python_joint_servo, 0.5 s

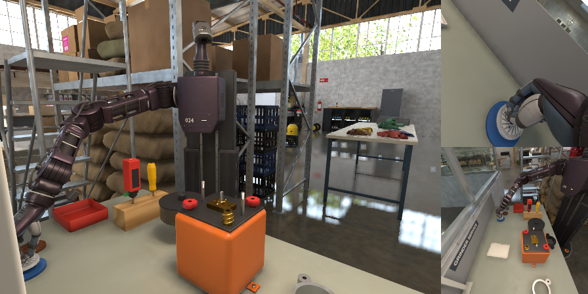R joints 74 38 -109 61 52 -34 65, 633 -266 51, 0 0 -100, 98 -19 0, 3, tips 12 29 104, 20 46 106, 5 45 104, -8 34 53, -18 33 48. Torso joints 672. Base. Camera 1028 301 409, -96 -22 -18, -22 98 0
arm.servo_j([1.292, 0.657, -1.894, 1.073, 0.915, -0.599, 1.133])
arm.gripper.move(0.003)
arm.move_thumb(0.012, 0.029, 0.104)
arm.move_index(0.020, 0.046, 0.106)
arm.move_middle(0.005, 0.045, 0.104)
arm.move_ring(-0.008, 0.034, 0.053)
arm.move_little(-0.018, 0.033, 0.048)
torso.move(0.672)
base.move(0.000, 0.000, 0.000)

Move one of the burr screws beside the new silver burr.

arm.servo_j([1.287, 0.652, -1.892, 1.065, 0.914, -0.596, 1.133])
arm.gripper.move(0.000)
arm.move_thumb(0.013, 0.032, 0.104)
arm.move_index(0.020, 0.043, 0.105)
